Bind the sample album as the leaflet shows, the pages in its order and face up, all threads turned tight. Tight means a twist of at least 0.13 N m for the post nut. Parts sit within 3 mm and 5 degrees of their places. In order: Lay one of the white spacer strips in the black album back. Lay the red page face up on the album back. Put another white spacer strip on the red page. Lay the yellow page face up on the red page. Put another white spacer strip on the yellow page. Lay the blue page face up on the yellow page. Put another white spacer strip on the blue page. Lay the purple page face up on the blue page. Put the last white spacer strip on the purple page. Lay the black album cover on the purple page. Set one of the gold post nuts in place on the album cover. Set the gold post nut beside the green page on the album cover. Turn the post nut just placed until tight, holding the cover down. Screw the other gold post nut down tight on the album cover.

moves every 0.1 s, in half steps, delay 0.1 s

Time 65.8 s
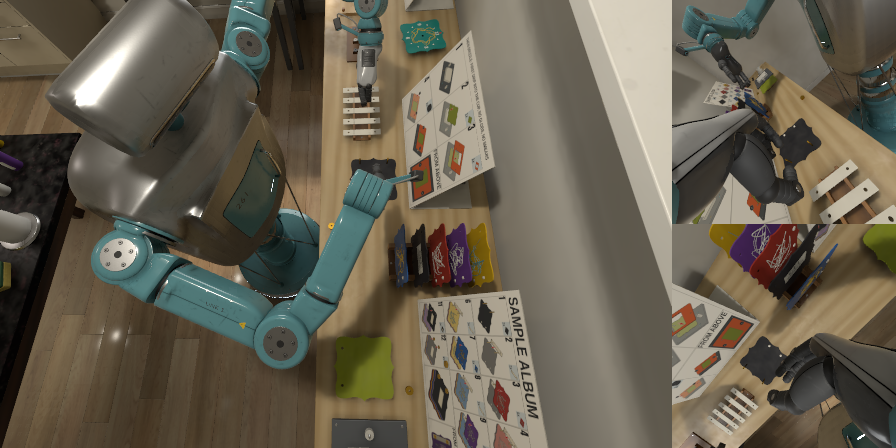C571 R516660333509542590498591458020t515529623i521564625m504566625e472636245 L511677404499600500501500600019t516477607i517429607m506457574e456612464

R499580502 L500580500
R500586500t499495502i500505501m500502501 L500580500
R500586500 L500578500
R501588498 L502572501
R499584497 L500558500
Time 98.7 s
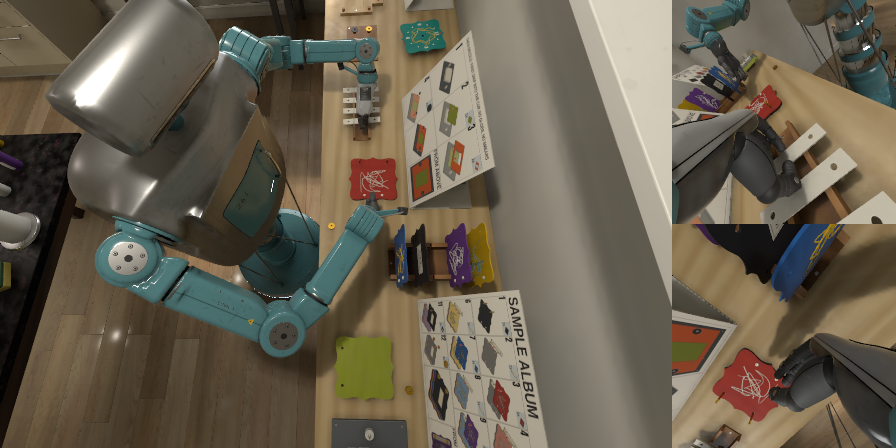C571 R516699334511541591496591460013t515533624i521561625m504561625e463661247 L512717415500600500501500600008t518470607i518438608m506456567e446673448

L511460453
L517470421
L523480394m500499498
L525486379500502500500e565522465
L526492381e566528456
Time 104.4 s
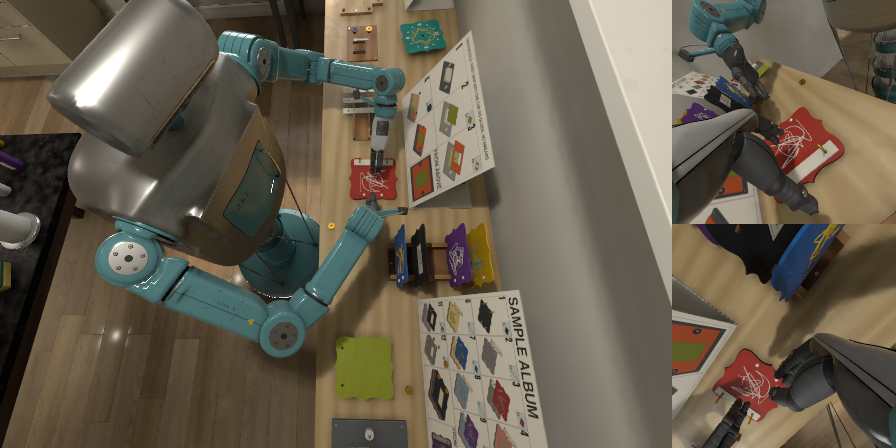C571 R516699334511541591496591460013t515533624i521561625m504561625e463661247 L520708376495600500506500600096t517511624i521395624m504402625e470677437

Lm500494500
hold
R498498499t500497500i500504500m500504500 L500496500t500492502i500503501m500504500
R490488501 L501484498499498502500t500486502i500509501m500510500
R479474499 L507466493499496502500t500484501i500511501m500512500e514498492
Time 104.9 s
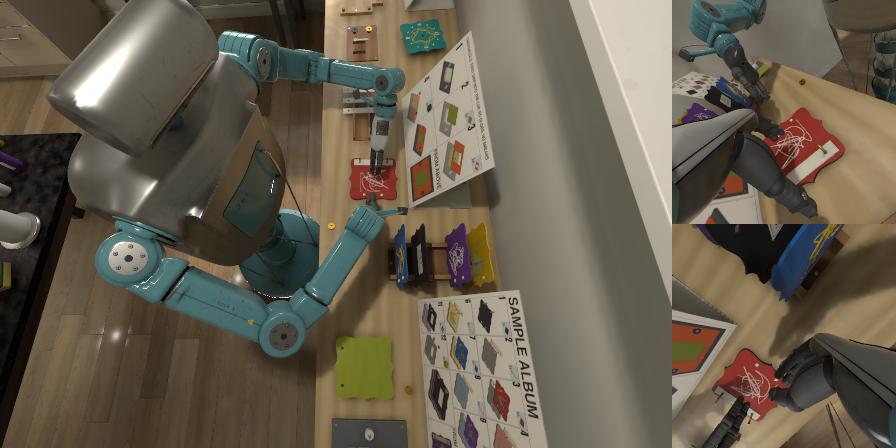C571 R516699334511541591496591460016t515532624i521562625m504562625e463661247 L520707376495600500506500600096t515509624i521396625m504396625e470677437

R464454494501498498500 L521444478498486503500t500488500i500512500m500512500e531498482
R455438485502494494500 L536428459497474505500t500491500i500511500m500512500
R454430464502488485500 L552422441495462508500t500489500i500511500m500512500
R459430441503480476500 L563422427492456509500t500487500i500511500m500512500
R464434418504474467500 L568422420491452511500t500489500i500511500m500512500
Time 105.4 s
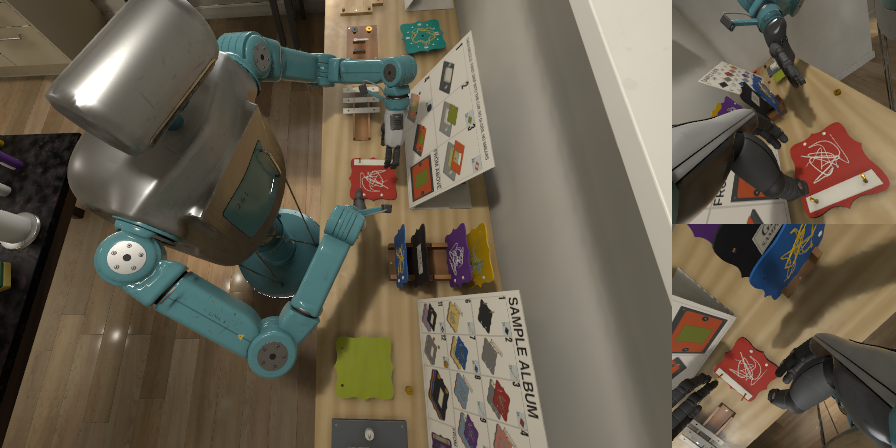C571 R506684328509539592505592461020t515530624i521565625m504565625e460657239 L529691366490599495484503599059t515489625i521415626m504415625e480676431

R470436405506470461500 L568424420491450511500t500490500i500512500m500512500
R474436400505470458500 L568430420492448509500t500491500i500512500m500512500
R474438400505468458500 L570440416492448509500t500491500i500513500m500512500e556482420
R474438403505468458500 L574458414491446511500t500491500i500506500m500505500e548484414
R474438403505468458500 L575472412491444511500t500496500i500505500m500505500e539484413
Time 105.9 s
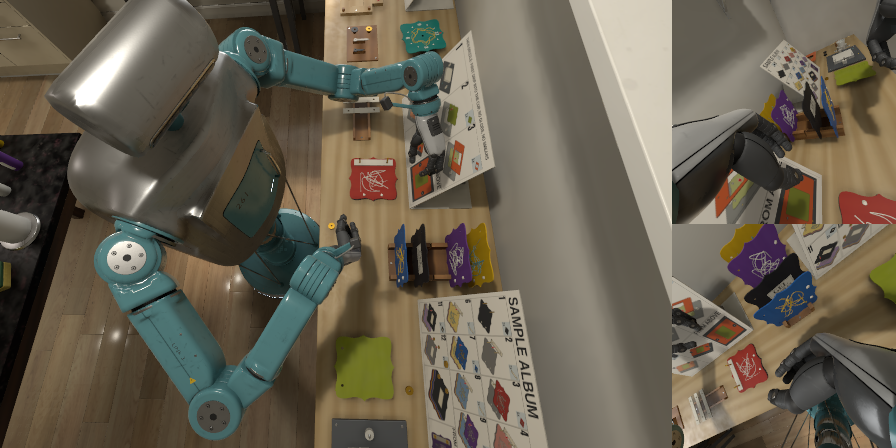C571 R498667303497534594547584471020t515530624i521565625m504565625e441650216 L547672344485597482441506581026t515474625i521433626m504433626e498671413

R476440407506470461500 L576484411491444511500t500499499m500501499
R479446418505474465500 L577488409491442511500t500496499i500505499m500503499
R485462438504480474500 L579490410491442511500t500500499i500501500m500501500
R490476460502486482500 L577490409491442511500t500496499i500503499m500501500
R496488481 L574492410494444510500t500494499i500504499m500502500e524444421
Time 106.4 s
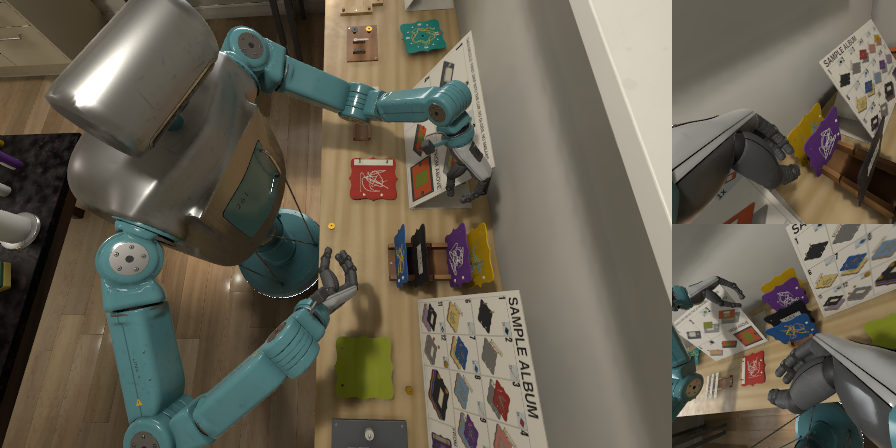C571 R492654283486532594574566488020t515530624i521565625m504565625e420643205 L568667320487593467409502541017t515470624i521438625m504437625e507665389

L571496415494446510500t501492498i500505498m500503499e526430433
L560504432494454506500e514442440
L543514451495466504500t500505501i500496501m500499500
L524520473496480502500t499507502m500498501
L511520490
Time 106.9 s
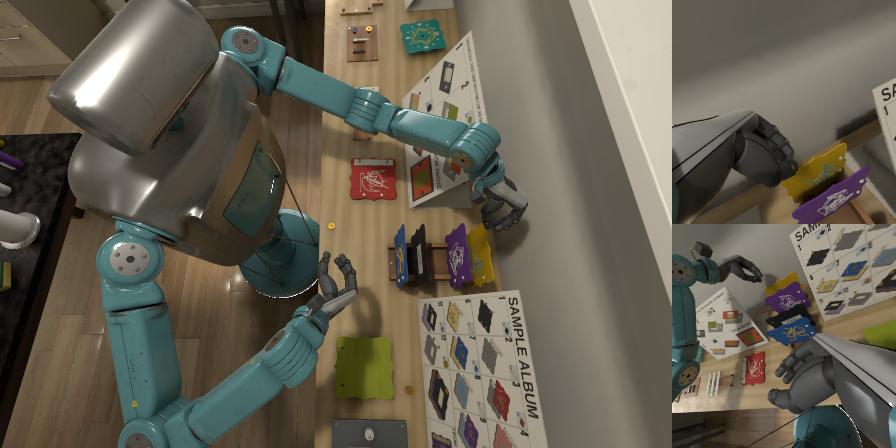C571 R491653281485533593576564489020t515530624i521565625m504565625e418643204 L583667302495591459400495502011t516465623i521440624m504438624e512650371

L504514498
L500506500i500499500
hold
hold
hold
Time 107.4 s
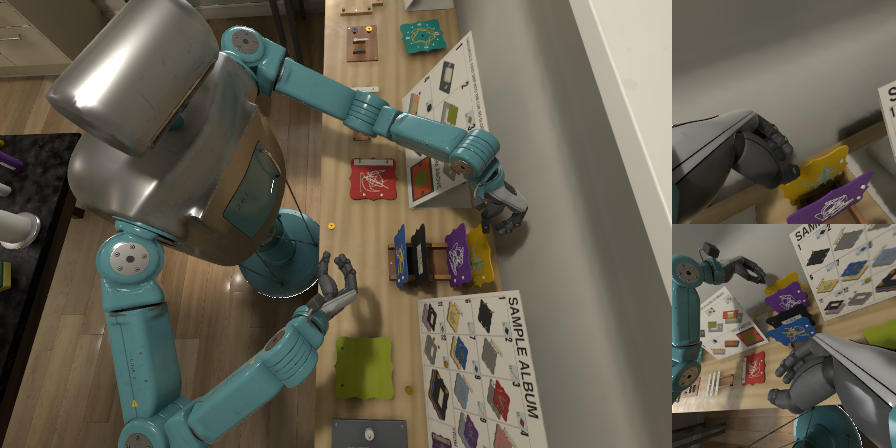C571 R491653281485533593576564489020t515530624i521565625m504565625e418643205 L584670301495591458400495501018t515470624i521437625m504437625e511650369

L500508500
L501518498
L500532496
L502542494
L500548493
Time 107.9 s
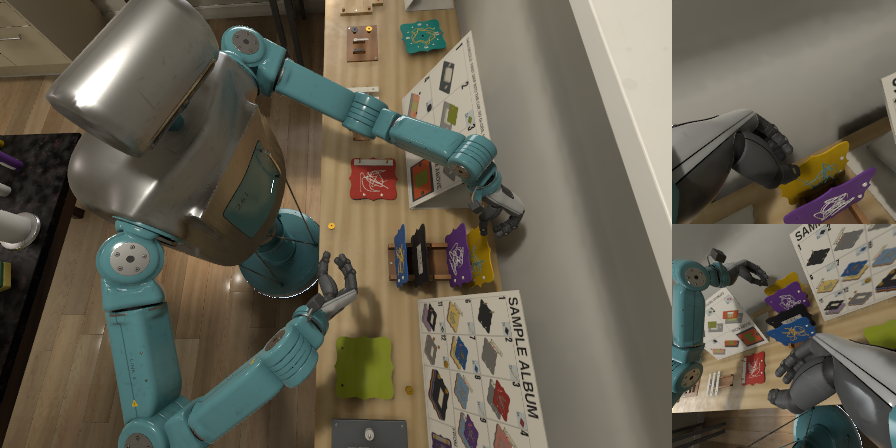C571 R492653281485533593576564489020t515530624i521565625m504565625e418643205 L584674300495591458400495501018t515470624i521437625m504437625e511652369

L498546492t500498500i500502500m500503500
L498536489t500495500i500504500m500505500
L499528490i500504500m500505500
L500518493t500496500i500505500m500505500
L500510496t500496500i500505500m500505500
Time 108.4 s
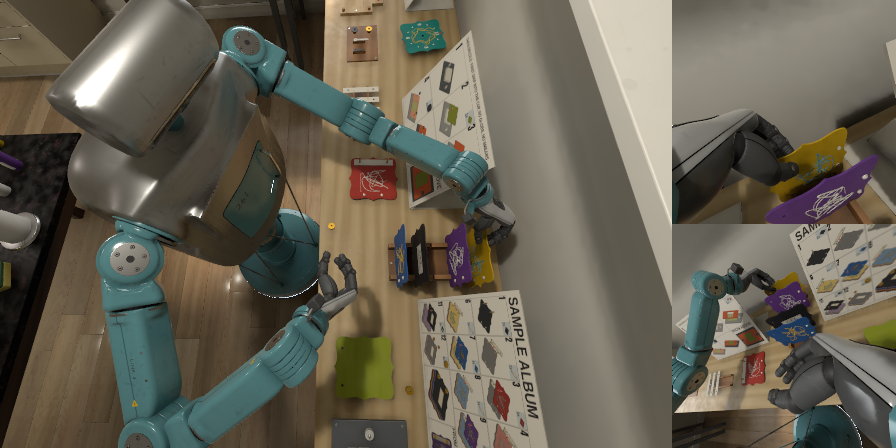C571 R491653281485533593576564489020t515530624i521565625m504565625e418643205 L584684298495591458400495501009t515466624i521440625m504442625e509655367

L499504497t500496500i500505500m500505500
Lt500496500i500505500m500505500
L500500500t500496500i500505500m500504500
Lt500499500i500501500m500501500
Lt501486495i499508496m500505497
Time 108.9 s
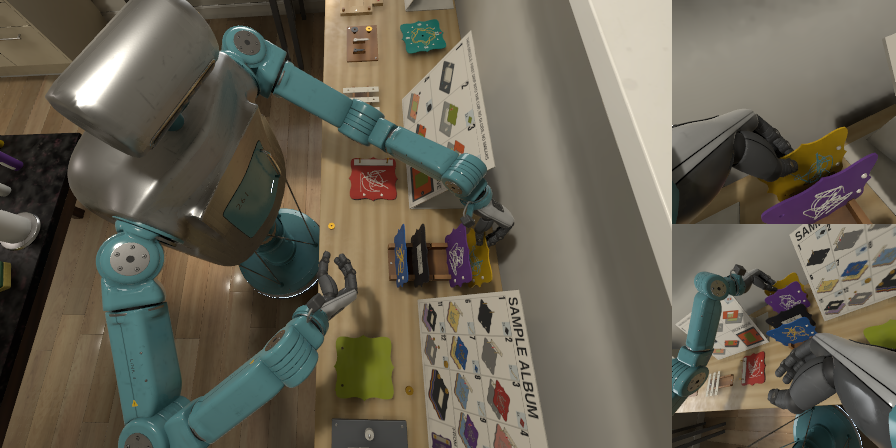C571 R491653281485533593576564489020t515530624i521565625m504565625e418643205 L584685298495591458400495501000t515462625i521447626m504447626e508655367

Lt503473487i498516491m501509494
Lt505465481i498521488m501512492
Lt505467482
Lt504467482m500513494
Li497521489m499513493
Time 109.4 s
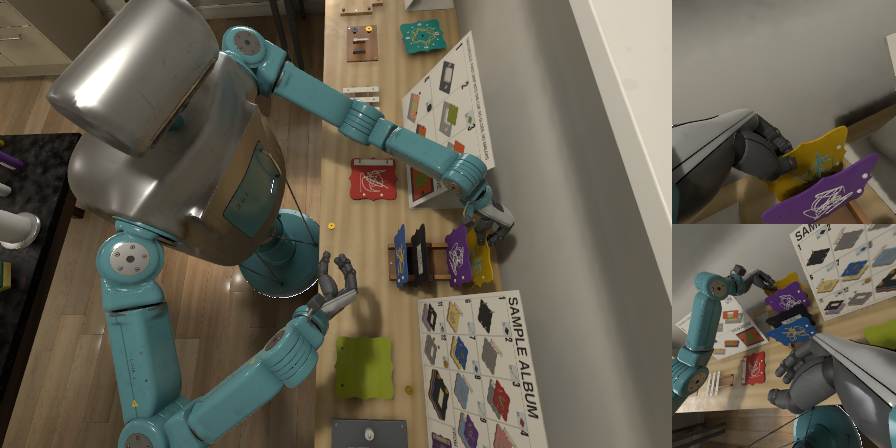C571 R491653281485533593576564489020t515530624i521565625m504565625e418643205 L584685298495591458400495501000t516459624i522449624m506448625e508655367

hold
L500494500
L500484500
L501468498
L503448499
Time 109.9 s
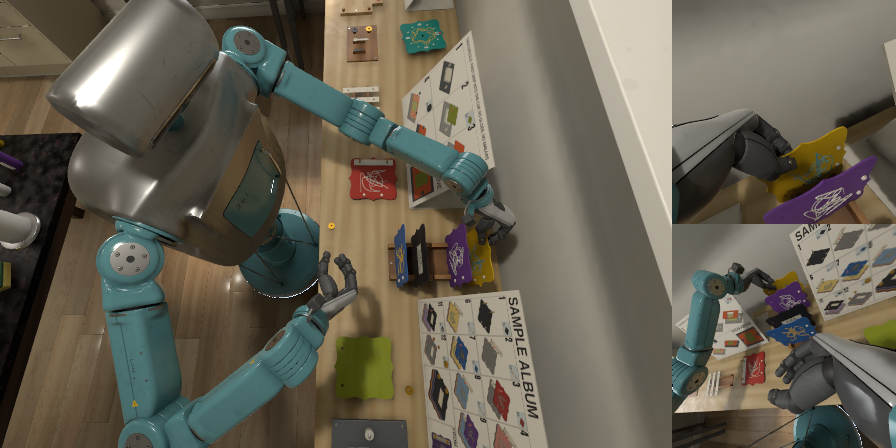C571 R492653281485533593576564489020t515530624i521565625m504565625e418643205 L584683298496591458400496501000t515459624i521449624m507448625e509655367

L503428499
L503408499
L504394500
L504382500
L497390505499500502500
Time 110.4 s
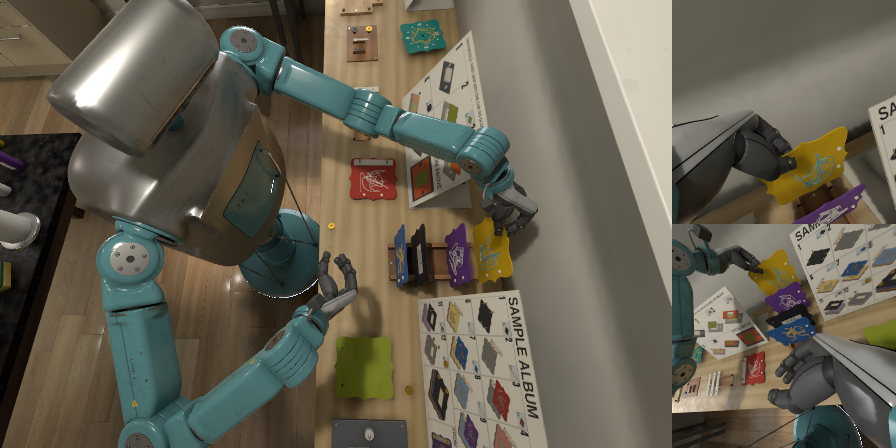C571 R492653281485533593576564489020t515530624i521565625m504565625e418643205 L585660298496591458400495501000t515459624i521448625m507448625e512645365

L481408514496500507500
R505502503 L460442529491498513500e511498528
R511506509 L438476546487498520500e511536557
R521508516 L420504558484498525500e509556582
R532510520 L410518563482498529500e503562588
